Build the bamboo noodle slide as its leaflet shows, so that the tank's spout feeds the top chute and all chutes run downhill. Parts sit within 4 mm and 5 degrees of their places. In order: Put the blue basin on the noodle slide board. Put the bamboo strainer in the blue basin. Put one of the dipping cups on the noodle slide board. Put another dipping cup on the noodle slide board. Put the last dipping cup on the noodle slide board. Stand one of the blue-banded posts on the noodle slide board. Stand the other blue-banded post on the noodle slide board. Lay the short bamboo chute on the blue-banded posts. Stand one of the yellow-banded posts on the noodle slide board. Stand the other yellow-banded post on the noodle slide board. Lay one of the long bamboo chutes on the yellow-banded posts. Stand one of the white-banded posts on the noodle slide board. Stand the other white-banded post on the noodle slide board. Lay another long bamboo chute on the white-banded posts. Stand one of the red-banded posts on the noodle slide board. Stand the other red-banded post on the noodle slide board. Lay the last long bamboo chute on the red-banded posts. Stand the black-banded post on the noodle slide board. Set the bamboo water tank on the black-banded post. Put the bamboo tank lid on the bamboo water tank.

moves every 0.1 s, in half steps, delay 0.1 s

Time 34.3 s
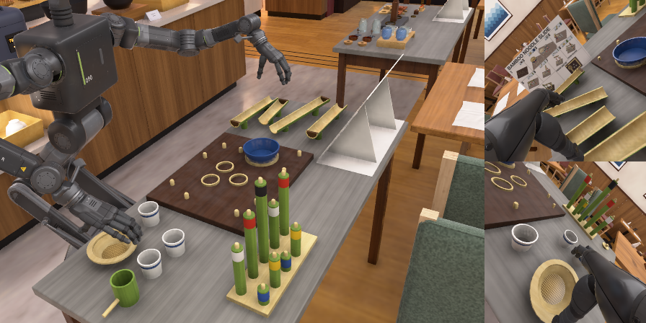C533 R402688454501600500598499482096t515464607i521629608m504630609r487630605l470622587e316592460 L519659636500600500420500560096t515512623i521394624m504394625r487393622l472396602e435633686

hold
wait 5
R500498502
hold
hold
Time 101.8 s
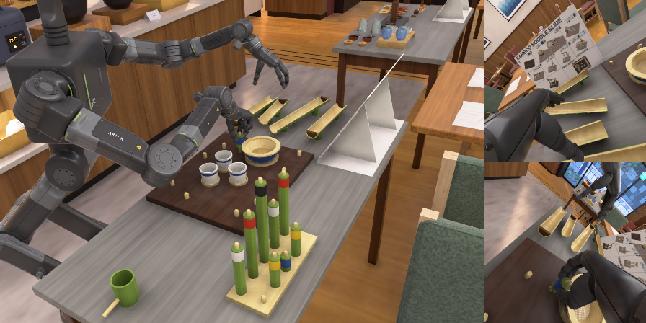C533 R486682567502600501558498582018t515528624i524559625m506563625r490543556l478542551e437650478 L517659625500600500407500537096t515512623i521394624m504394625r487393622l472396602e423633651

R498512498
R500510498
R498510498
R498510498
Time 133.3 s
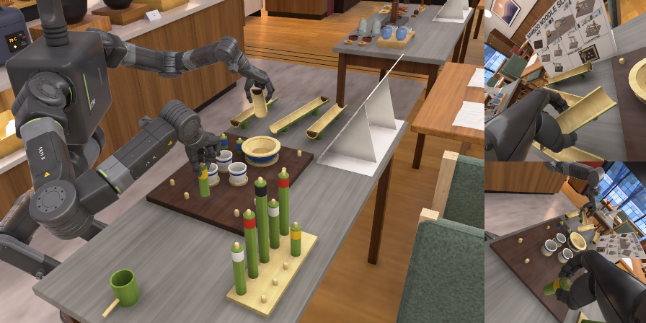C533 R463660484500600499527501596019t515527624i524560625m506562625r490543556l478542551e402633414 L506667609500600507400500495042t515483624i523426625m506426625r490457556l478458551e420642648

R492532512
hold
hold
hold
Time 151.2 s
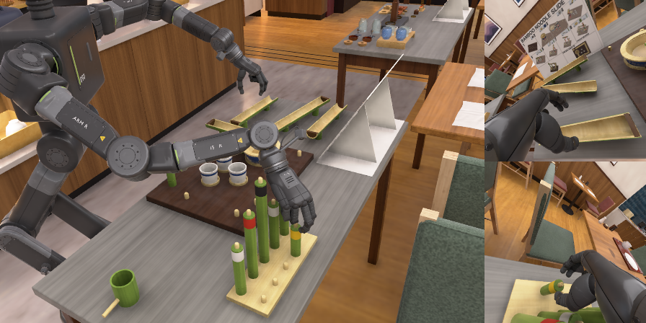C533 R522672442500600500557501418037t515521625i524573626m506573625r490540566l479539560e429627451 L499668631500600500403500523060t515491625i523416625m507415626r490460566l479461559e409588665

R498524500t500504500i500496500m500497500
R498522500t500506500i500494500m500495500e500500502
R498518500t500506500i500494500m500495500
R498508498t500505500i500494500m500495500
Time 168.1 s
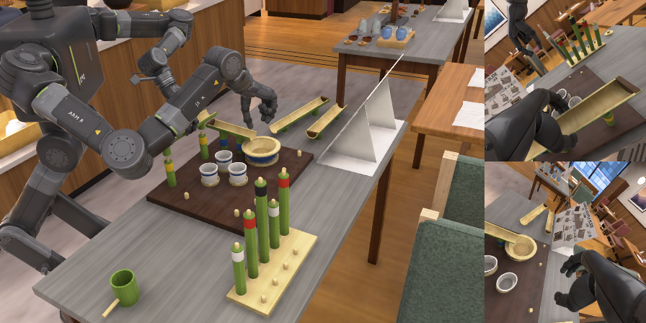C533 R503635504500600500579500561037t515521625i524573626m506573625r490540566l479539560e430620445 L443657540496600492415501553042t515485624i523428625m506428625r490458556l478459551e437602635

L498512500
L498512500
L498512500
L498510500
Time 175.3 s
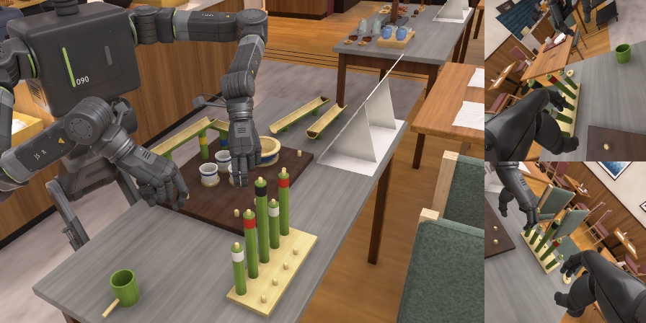C533 R451635420500600500599500486037t515521625i524573626m506573625r490540566l479539560e358620431 L489654467500600500493500600059t515491624i524416625m506416625r490460566l478461559e502590568

hold
hold
hold
hold
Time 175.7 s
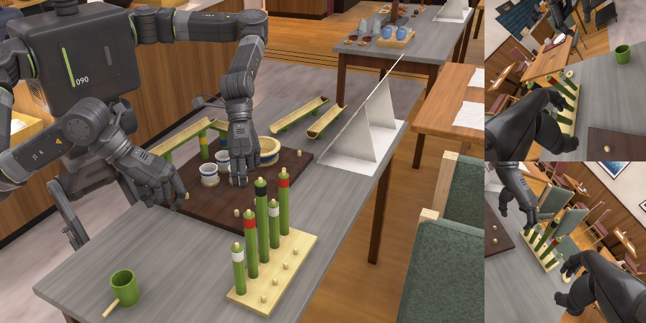C533 R450635420500600500599500486037t515521625i524573626m506573625r490540566l479539560e357620431 L488654467500600500493500600059t515491624i524416625m506416625r490460566l478461559e502590567

L516490497500496500500t500497500i500503500m500503500
L534480494500492500500t500491500i500509500m500508500
L560468485500484500500t500498500i500501500m500501500
L579462476500480500500t500494500i500502500m500502500r500500499l501500499
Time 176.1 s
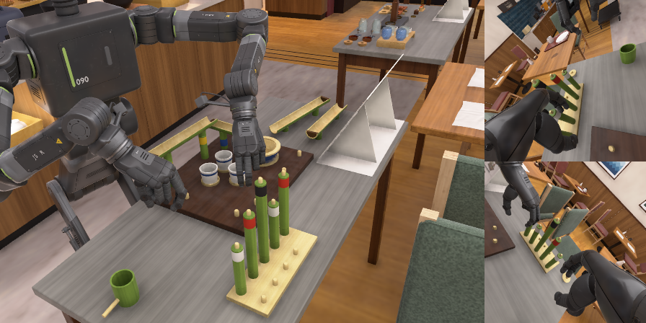C533 R450635420500600500599500486037t515521625i524573626m506573625r490540566l479539560e357620431 L494651466500600500489500599049t515485624i524422625m506421625r490460566l478461559e502590567

L590458458500476500500t500497500i500504500m500504500r499500500l501500500
L586462445500474498500t500496500i500505500
L551484432500476498500t500496500i500505500m500505500l500500501e481492428
L515512434500478498500t500498500i500501500m500501500e479500425
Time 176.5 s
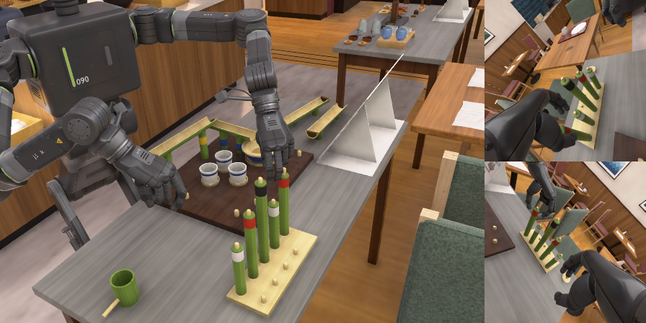C533 R451635420500600500599500486037t515521625i524573626m506573625r490540566l479539560e357620431 L510645456499600500473499596041t515481624i524425625m506425625r490460566l479461559e500588557

L494540454500486498500t500493499i500503500m500503499r500499498l500500499
L492558479500492498500t500501500i501500500m500501500r501500500l501500500
L496558499t500497500i500503500m500503500r500500499
L498546502t500502500i499500500m500500501r500500501l500500501
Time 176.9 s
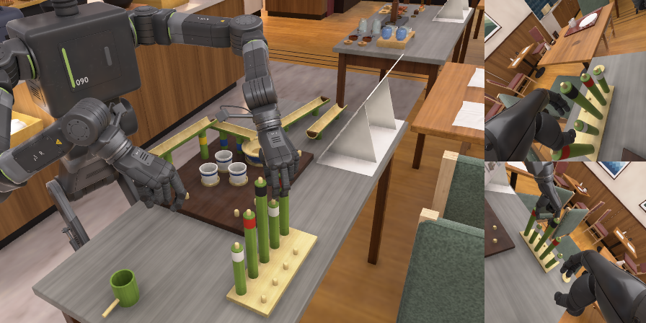C533 R450635419500600500599500486037t515521625i524573626m506573625r490540566l479539560e357621431 L509653450500600501466499594037t515479624i524427625m506427625r490460566l479461559e498590551

L498524502i499500500
Lt500501500i500499500m500499500
hold
hold
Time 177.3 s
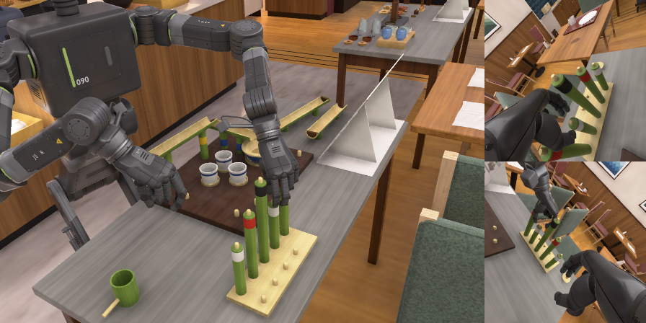C533 R450635420500600500599500486037t515521625i524573626m506573625r490540566l479539560e357620431 L509658450500600500466500594037t515479624i523427625m506427625r490460566l478461560e497594550

hold
L498506502498500500500
L498514500
L498528500
L498532500t500498500i500502500m500503500
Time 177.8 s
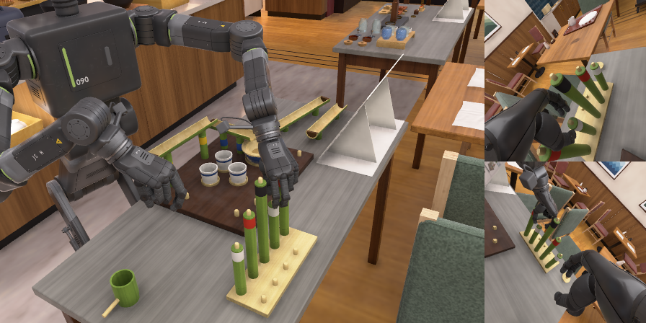C533 R450635420500600500599500486037t515521625i524573626m506573625r490540566l479539560e357620431 L509660450500600500466500594037t515479624i524427625m506427625r490460566l478461560e497595550

L498530502t500496500i500505500m500505500
L498520502m500505500
Lt500496500i500505500m500505500
Li500505500m500505500
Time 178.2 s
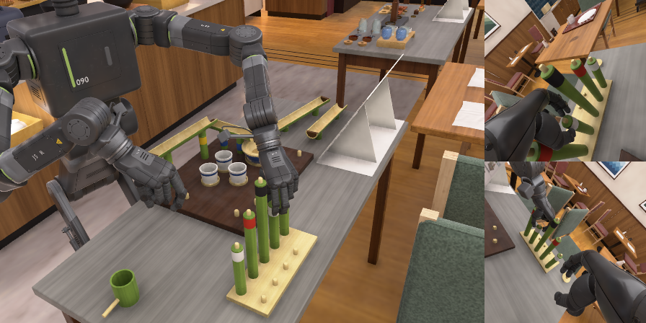C533 R450635420500600500599500486037t515521625i524573626m506573625r490540566l479539560e357620431 L509665450500600500466500594029t515475624i524432625m506432625r490460566l478461560e496598549

Lt500497500i500505500m500505500
Lt500497500i500505500m500505500
Lt500499500i500505500m500506500
Li500501499m500501499
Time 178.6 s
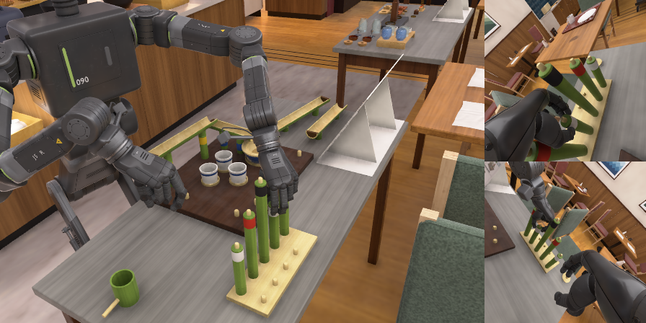C533 R450635420500600500599500486037t515521625i524573626m506573625r490540566l479539560e357620431 L509665450500600500466500594021t515474624i524437626m506437626r490460566l478461560e496598549

Lt500491498i499503499m500503498r500500498l501500498
Lt501484496i499504498m500504497r500500497
Lt501483495i499506498m499506497r500500497l501500497
L498494502t501485496i499508498m499508497r500500497
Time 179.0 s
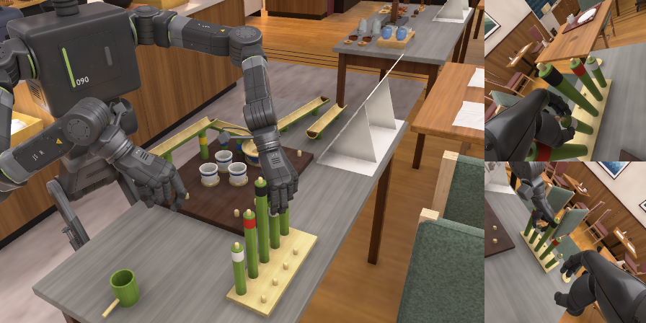C533 R450635420500600500599500486037t515521625i524573626m506573625r490540566l479539560e357620431 L509665450500600500466500594019t515472624i524437625m507438625r490460564l479461558e496598549

L498476502r500500497l501500497e502484500
L498454502r500500497e504472501
L498432502r500500497l500500498
L496426511r500500497l500500498
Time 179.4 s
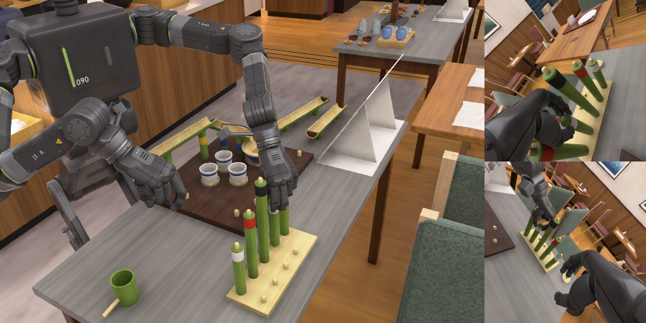C533 R450635420500600500599500486037t515521625i524573626m506573625r490540566l479539560e357620431 L509660450500600499466500594018t515472624i524438625m506438625r490460561l479461555e497594550

L486432535
L474448563r500499498l500499498
L454466587
L438478598e519480588
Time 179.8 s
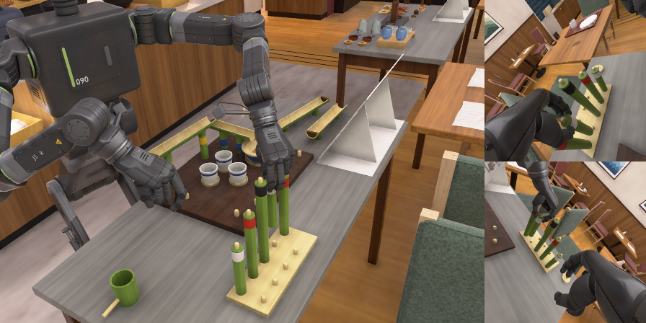C533 R450635419500600500599500486037t515521625i524573626m506573625r490540566l479539560e357620431 L506649457500600499466501594018t515472624i524438625m506438625r490460558l479460552e501588561

L422494599r500499499l500499499e514486583
L414508592e508496572
L419526573
L434538554i499508497r499499499l500499499
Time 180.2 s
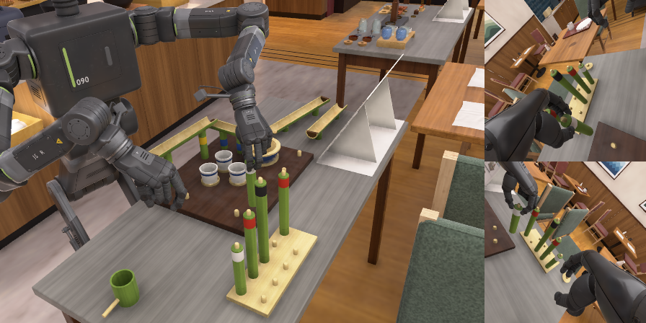C533 R450635420500600500599500486037t515521625i524573626m506573625r490540566l479539560e357621431 L494648473500600499466501594018t515472624i524438625m506439625r490459557l478459551e503587573

L457548532
L476542516
L491526506
hold
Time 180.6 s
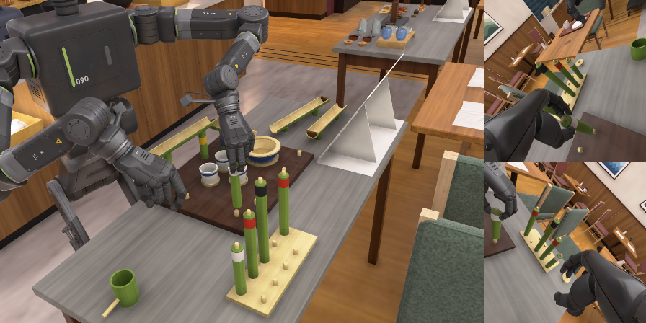C533 R450635420500600500599500486037t515521625i524573626m506573625r490540566l479539560e357620431 L485656481500600499466501594018t515472624i524438625m506439625r490458556l478458551e503592577

hold
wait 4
L496498501
L496500499
L493504497
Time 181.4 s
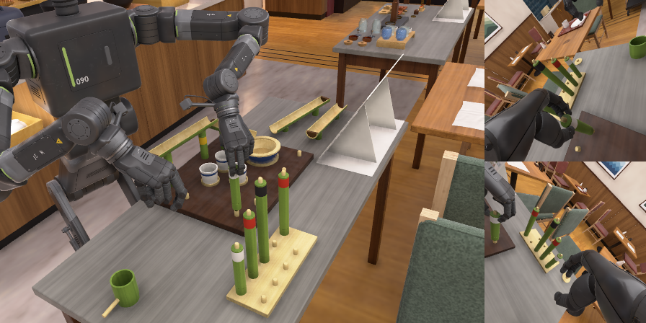C533 R450635420500600500599500486037t515521625i524573626m506573625r490540566l479539560e357620431 L484657481500600500466500594018t515472624i524438625m506439625r490458556l478458551e503592577

L498508498
L498510500
L498510502
L496512503
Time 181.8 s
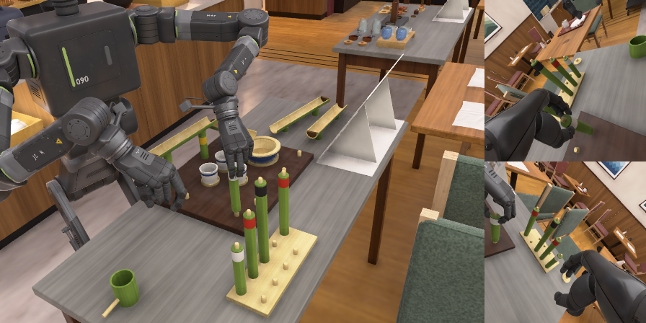C533 R450635420500600500599500486037t515521625i524573626m506573625r490540566l479539560e357620431 L484659480500600500466500594018t515472624i524438625m506439625r490458556l478458551e503593576

L498512502
L498512500
L498510500
L498510502
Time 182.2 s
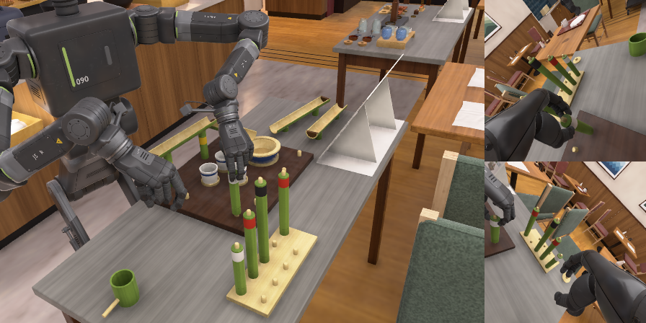C533 R450635420500600500599500486037t515521625i524573626m506573625r490540566l479539560e357620431 L484662480500600500466500594018t515472624i524438625m506439625r490458556l478458551e502595576

L499510504498500500500
L501508504
hold
Lt501485496m500506498r500499500
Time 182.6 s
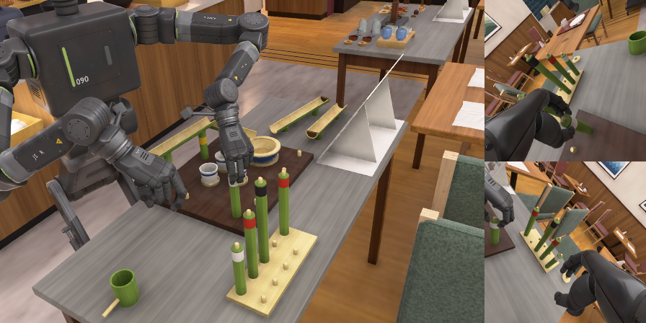C533 R450635420500600500599500486037t515521625i524573626m506573625r490540566l479539560e357620431 L484664481499600499466501594018t515472624i524438625m506439625r490458556l478458551e502596577

L498498500
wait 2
Lt500492498i499505499m500504499
Lt500499500i500501500m500501500
Lt500501500i500499500m500499500
Lt500501500i500498500m500498500
Lt500501500i500498500m500497500
Lt500502500i500498500
hold
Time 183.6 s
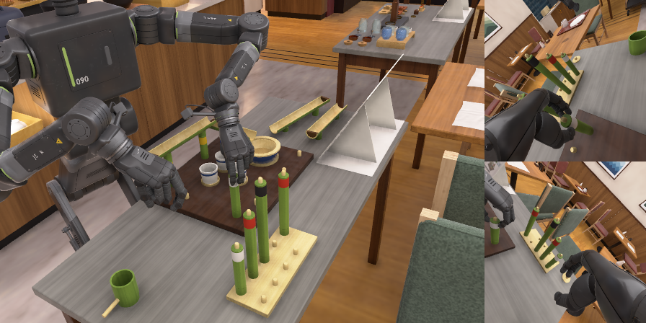C533 R450635420500600500599500486037t515521625i524573626m506573625r490540566l479539560e357620431 L484664481499600499466501594023t515474624i524435625m506436626r490457556l478458550e502596577

Lt500501500i500498500m500497500r500501502l500501502
Lt500499500i500498500r500503504l500501503
Lr500502506l501502506
R508502501500502500500 L498488500t500503500i499495500m500495500r500501504l501501503
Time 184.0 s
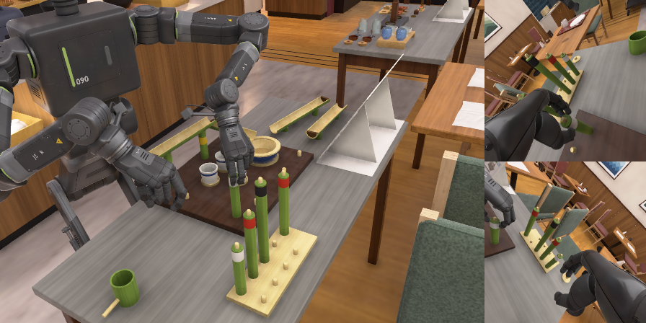C533 R450635420500600500599500486037t515521625i524573626m506573625r490540566l479539560e357620431 L484664481499600499466501594027t515475624i524433625m506433626r490459559l478459553e502596577

R528512497500504500500 L498466500t500505500i499494500m500495500e502480498
R556526492500510500500 L503442506500492500500t500504500r500500502l500500502e503468506
R585538487500518500500 L513428518500480500500i500498500e503464516
R605546486500526500500 L533430539500466500500r500500502e502468536
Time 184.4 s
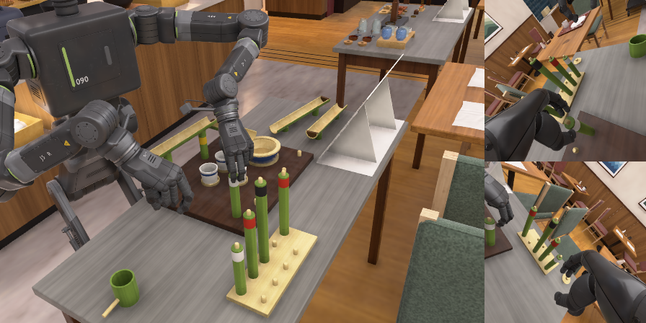C533 R457639418500600500598500482037t515521625i524573626m506573625r490540566l479539560e365620433 L485657481500600499464501593036t515479624i523427625m506428626r490460563l478460557e503591578

R621552485500532498500 L555442570500454500500r500500502l500500502e498476561
R617554486498532498500 L571462595502446500500r500500502e496480584
R603550488498528498500 L576480609502444500500
R576550491498520498500 L573494615502444500500
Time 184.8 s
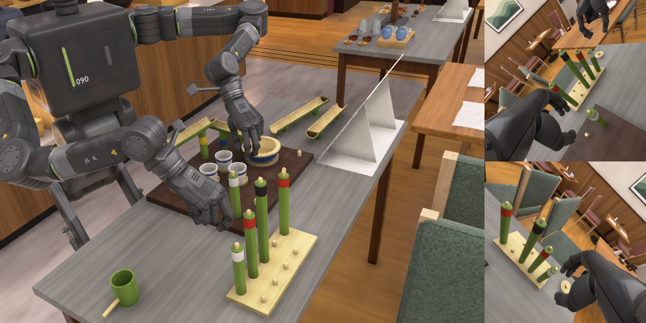C533 R479649415499600501593501464037t515521625i524573626m506573625r490540566l479539560e385618442 L496648495500600499437501578037t515479624i523427625m506427626r490460565l478460559e502587592

R543544492498512498500 L567500616502444500500l501501501
R515538495 L561508619502442500500
L555512620502444500500
L551512621502444500500e467496581
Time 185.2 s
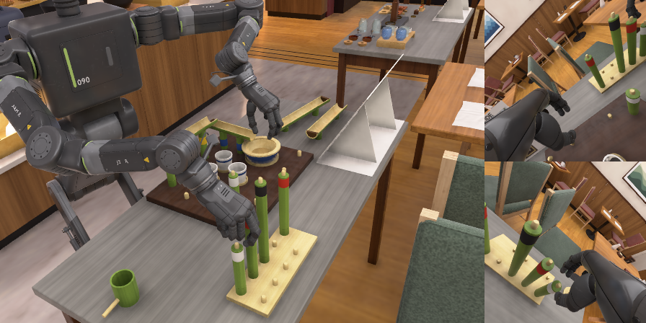C533 R488657414499600500590501457037t515521625i524573626m506573625r490540566l479539560e391617446 L509649517500600499413500550037t515479624i523427625m506427626r490460566l479461560e497588610

L548514624502444500500
L541514619502450500500
R498500500 L534516614502462500500
L526514603502476500500
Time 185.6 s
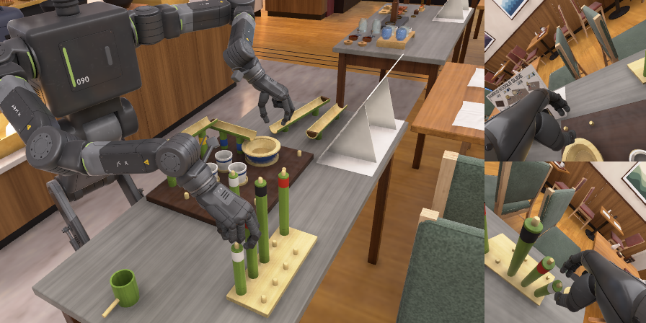C533 R487658414500600500590500457037t515521625i524573626m506573625r490540566l479539560e391617446 L518652540500600500401500517037t515479624i523427625m506427626r490460566l479461560e490588624

L521512598
L515510589
L510506569
L504504546
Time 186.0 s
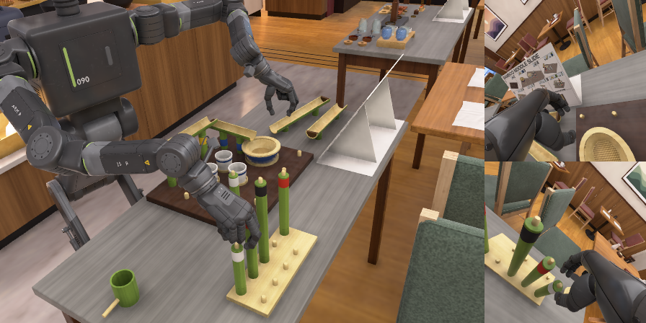C533 R488658414500600500590500457037t515521625i524573626m506573625r490540566l479539560e391617446 L522654558500600500400500510037t515479624i523427625m506427626r490460566l479461560e480587637

L500502522
hold
L498498500
hold
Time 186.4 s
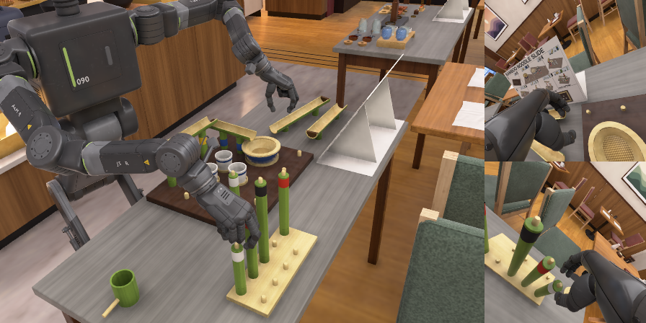C533 R488658414500600500590500457037t515521625i524573626m506573625r490540566l479539560e391617446 L523655562500600500400500510037t515479624i523427625m506427626r490460566l479461560e477586639

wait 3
L498496498
L497496496
hold
hold
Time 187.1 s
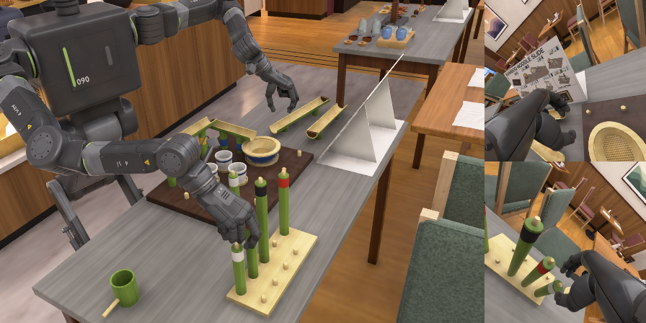C533 R488658414500600500590500457037t515521625i524573626m506573625r490540566l479539560e391617446 L523655562500600500400500510037t515479624i523427625m506427626r490460566l479461560e478586639

hold
R496504499
R494514499
R494528499
R496534499t500504500i500495500m500497500
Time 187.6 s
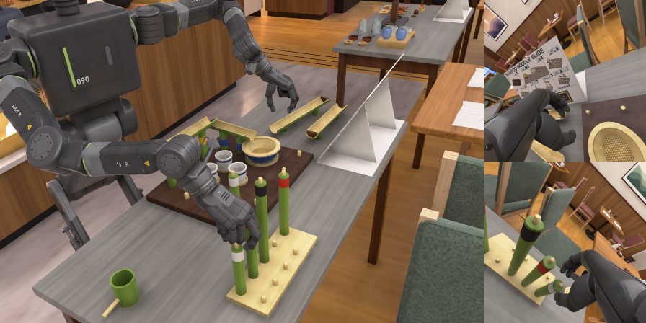C533 R487659414500600500590500457037t515521625i524573626m506573625r490540566l479539560e390617446 L523655562500600500400500510037t515479624i523427625m506427626r490460566l479461560e478586639

R498528500t500506500i500493500m500495500
R498518500t500506500i500493500m500495500
R498508500t500505500i500493500m500495500
Rt500505500i500493500m500495500
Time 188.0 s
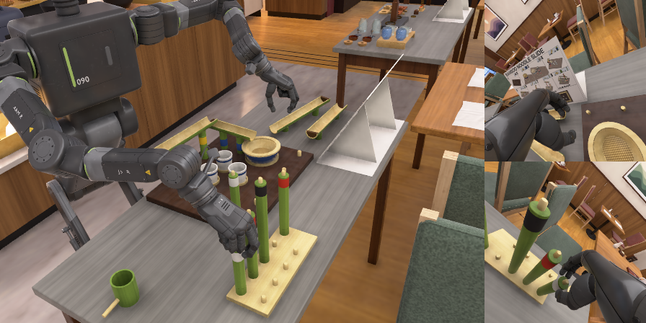C533 R487665414500600500590500457025t515526625i524566626m506568625r490540566l479539560e390619448 L523655562500600500400500510037t515479624i523427625m506427626r490460566l479461560e478586639

Rt500505500i500493500m500495500
R498498500t500500499i499498499m500495500
Rt501505498i499496498m500498499
Rt501512497i499494498m500497498r500500498l500500498
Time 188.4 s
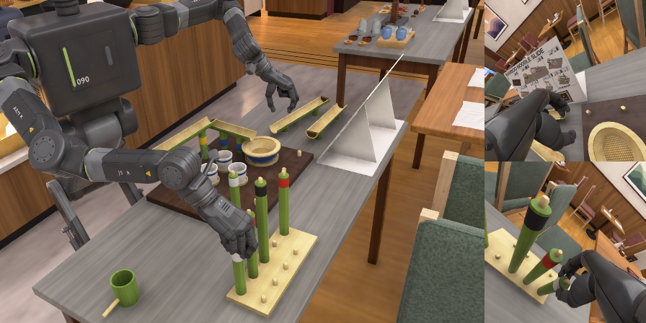C533 R487665414500600500590500457021t514526625i524562626m506563626r490540566l479539560e390619448 L523655562500600500400500510037t515479624i523427625m506427626r490460566l479461560e478586639

R498498500t502519495i499491497m500495497r500500497
Ri498490497m500493497r500500497l501500497
Rr500500497
R498494500r500500497l501500498
